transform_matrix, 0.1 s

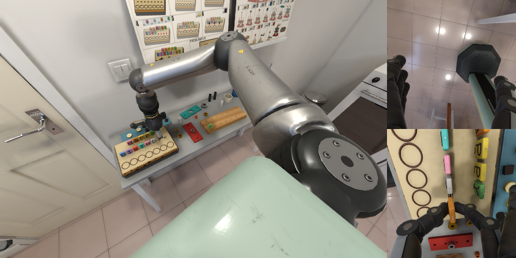R 560 -162 98, 6 -1 -100, 99 -12 6, 1, tips 0 -10 144, 23 87 141, 0 8 146, -23 77 145. L 368 366 260, 0 0 -100, 0 -100 0, 126, tips 0 76 145, 23 -74 147, 0 -74 147, -23 -74 147. Base. Head -37 51. Camera 115 -45 661, 50 -39 -77, -61 -80 0
right matrix: 0.118 0.991 0.061 0.560 0.993 -0.117 -0.008 -0.162 -0.001 0.061 -0.998 0.098; gripper: 0.001; thumb: 0.000 -0.010 0.144; index: 0.023 0.087 0.141; middle: 0.000 0.008 0.146; ring: -0.023 0.077 0.145
left matrix: 1.000 0.000 -0.002 0.368 0.000 -1.000 -0.002 0.366 -0.002 0.002 -1.000 0.260; gripper: 0.126; thumb: 0.000 0.076 0.145; index: 0.023 -0.074 0.147; middle: 0.000 -0.074 0.147; ring: -0.023 -0.074 0.147
base: 0.000 0.000 0.000
head: -0.651 0.883

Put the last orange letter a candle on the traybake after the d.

right matrix: 0.118 0.991 0.061 0.560 0.993 -0.118 -0.008 -0.163 -0.001 0.061 -0.998 0.092; gripper: 0.000; thumb: 0.000 0.013 0.129; middle: 0.000 -0.029 0.120; ring: -0.023 0.078 0.145
left matrix: 1.000 0.000 -0.001 0.368 0.000 -1.000 -0.001 0.365 -0.001 0.001 -1.000 0.260
